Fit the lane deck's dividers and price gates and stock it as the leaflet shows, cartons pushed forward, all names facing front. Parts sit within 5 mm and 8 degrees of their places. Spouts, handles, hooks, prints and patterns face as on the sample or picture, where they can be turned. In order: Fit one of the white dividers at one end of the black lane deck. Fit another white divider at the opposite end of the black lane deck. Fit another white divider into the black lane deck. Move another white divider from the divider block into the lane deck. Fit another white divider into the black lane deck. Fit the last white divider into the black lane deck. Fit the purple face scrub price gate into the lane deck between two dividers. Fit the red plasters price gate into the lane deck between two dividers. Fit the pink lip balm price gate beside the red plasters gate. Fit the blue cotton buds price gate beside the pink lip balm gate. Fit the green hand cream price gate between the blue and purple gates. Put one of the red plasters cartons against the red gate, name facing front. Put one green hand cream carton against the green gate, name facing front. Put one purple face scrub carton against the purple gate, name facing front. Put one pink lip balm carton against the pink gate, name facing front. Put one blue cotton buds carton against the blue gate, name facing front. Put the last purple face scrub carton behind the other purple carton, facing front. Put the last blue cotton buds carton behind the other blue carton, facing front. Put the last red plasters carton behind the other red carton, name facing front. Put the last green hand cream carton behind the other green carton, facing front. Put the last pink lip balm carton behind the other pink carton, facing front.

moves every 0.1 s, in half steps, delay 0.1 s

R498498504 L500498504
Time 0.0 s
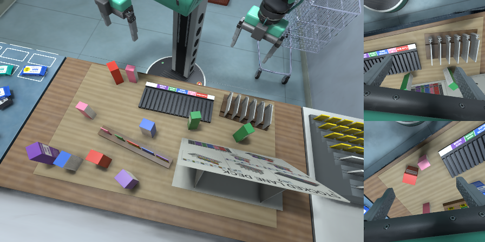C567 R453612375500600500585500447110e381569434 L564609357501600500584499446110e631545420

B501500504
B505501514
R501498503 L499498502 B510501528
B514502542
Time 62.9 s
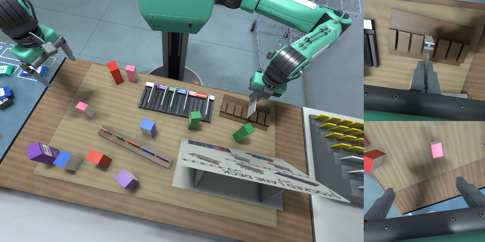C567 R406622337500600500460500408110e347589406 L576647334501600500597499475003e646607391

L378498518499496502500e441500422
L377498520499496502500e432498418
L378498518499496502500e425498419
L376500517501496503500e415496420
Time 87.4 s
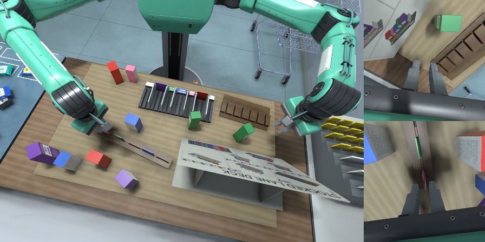C567 R434658301500600500460499408017e372598372 L597637298500600501472499596017e637596380

hold
hold
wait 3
R496500503 L496498503
hold
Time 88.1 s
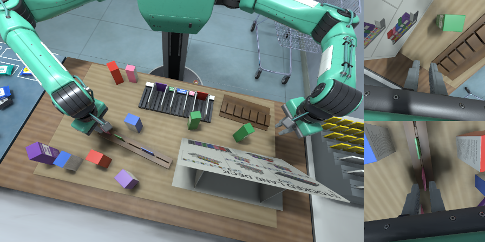C567 R434659301500600500460500408017e372598372 L597637298500600500472500596017e637596380

L496498503
hold
hold
R501510503500502500500
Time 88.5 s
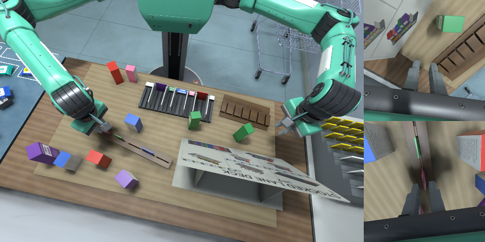C567 R434659301500600500460500408017e372598372 L596637298500600500472500596017e637596380

R503524504
R501538503
R499540502
R499526502
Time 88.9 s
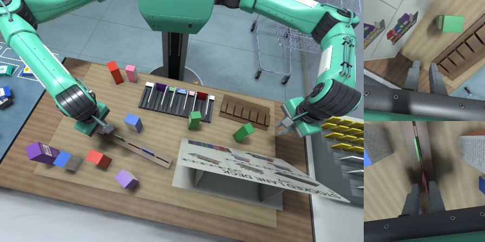C567 R434665301500600500460500409017e372601371 L596637298500600500472500596017e637596380

hold
R501498503
R499498502500500500482
R499498502
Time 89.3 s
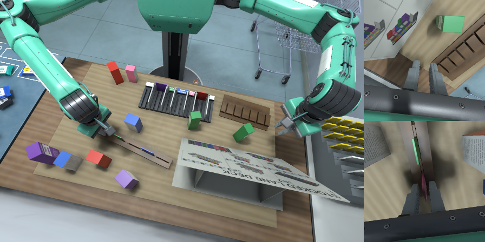C567 R434667301500600500460500409017e372602371 L596637298500600500472500596017e637596380

hold
hold
hold
hold
R499486502
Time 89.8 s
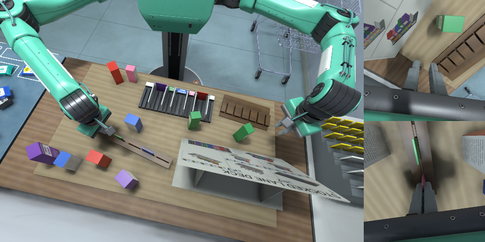C567 R434667301500600500460500409002e372602371 L596637298500600500472500596017e637596380

R499470502
R501438503
R505410507
R528400519
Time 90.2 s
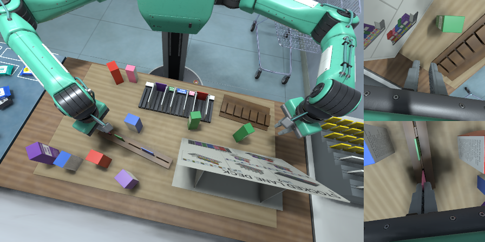C567 R435655302500600500460500409002e372597372 L596637298500600500472500596017e637596380

R555410533500496500500e521456490
R584440547500492500500e532464481
R604466560500492500500e538476474 Le495494497
R614488567500492500500e548486468
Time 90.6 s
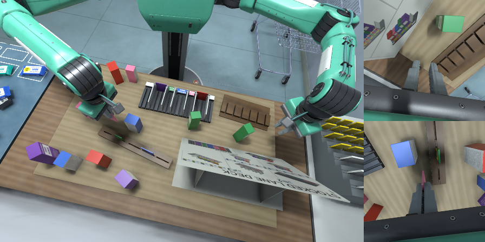C567 R452641311499600499464499407002e378589369 L597638298500600500472500596017e637595380

R612496567500492500500
R614498567501490498500
R613498565501490498500
R615498566501492498500
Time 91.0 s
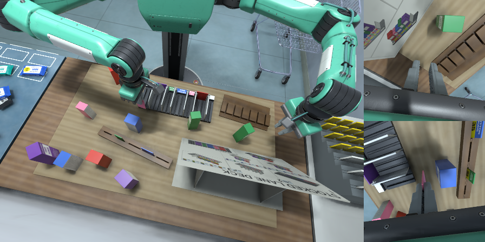C567 R476641326499600499470499405002e390586361 L597637298500600500472500596017e637595380

R614498567500492500500e586484463
R614498567500490500500
R612498567501490498500
R610500566501492498500
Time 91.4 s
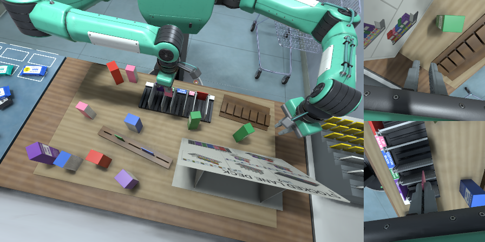C567 R502641340499600500477499403002e410583354 L597637298500600500472500596017e637595380

R605500563500492500500
R583508549500494500500
R556522535501496498500
R528544521
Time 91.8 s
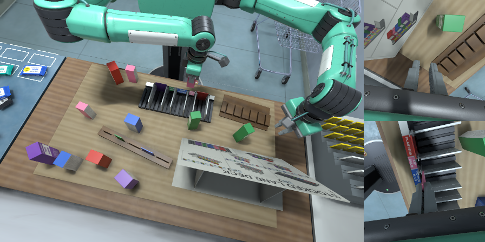C567 R521643351499600500481500402002e428583351 L597638298500600500472500596017e637595380

R507560508498498499500
R499550502
R499530502
R498510504
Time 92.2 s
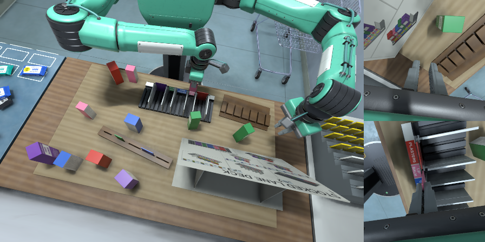C567 R522654351499600499482499402002e430589349 L597637298500600500472500596017e637595380

R498502504
hold
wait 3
R498502504501500498500
R496508503
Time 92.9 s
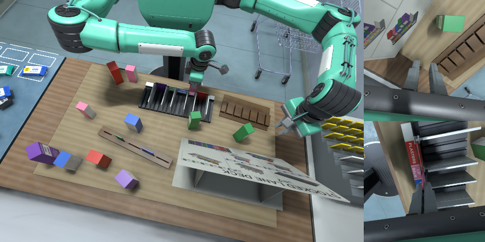C567 R522654352499600499482499402002e429589349 L597637298500600500472500596017e637595380

R496512503
R498512504
R498516504
R497522501
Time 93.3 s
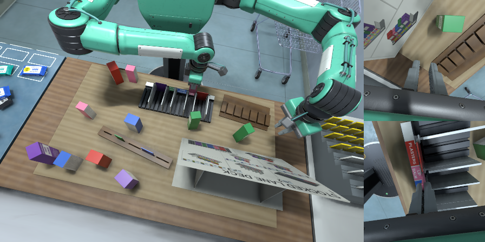C567 R522657352500600500482500402002e429591349 L597637298500600500472500596017e637595380

R497532501e504514497
R499540502
R499536502
R498524504
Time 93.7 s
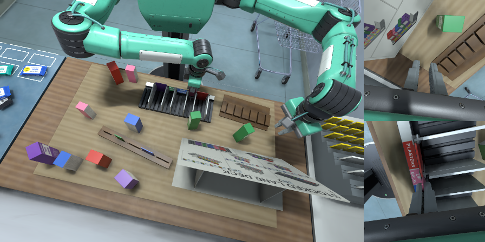C567 R522665352500600500482500402002e430595348 L597637298500600500472500596017e637595380

R498512504
hold
hold
hold
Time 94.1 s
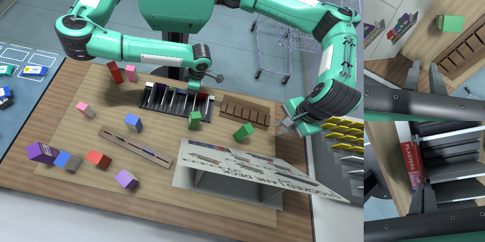C567 R522667352500600500482500402002e430595348 L597637298500600500472500596017e637595380

R497502501500500500516
hold
hold
hold
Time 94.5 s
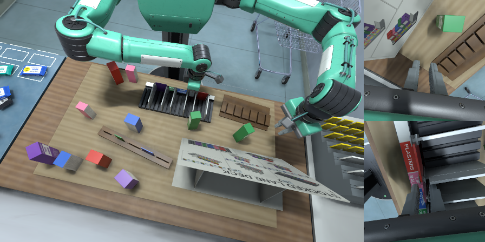C567 R522668352500600500482500402018e430596348 L597638298500600500472500596017e637595380

hold
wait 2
R499486502
R499470502
R497440501
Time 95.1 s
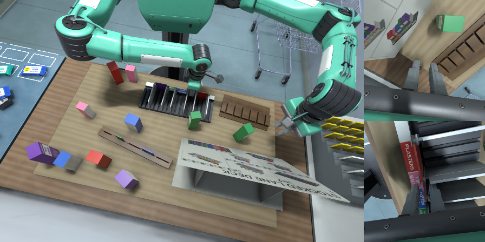C567 R522665352500600500482500402018e430594348 L597637298500600500472500596017e637595380

R494414499
R485406481501502498500
R470418458500506500500
R452446428500508500500
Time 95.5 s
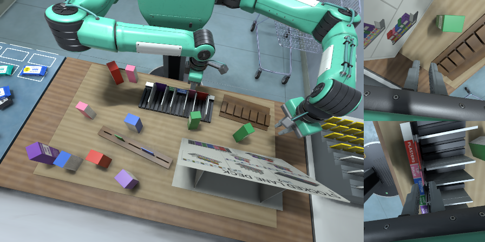C567 R520648348500600500481500402018e425585350 L597637298500600500472500596017e637595380

R438474407500508500500
R428490395500510500500
R427496393500510500500
R430498396500510500500 L498496504
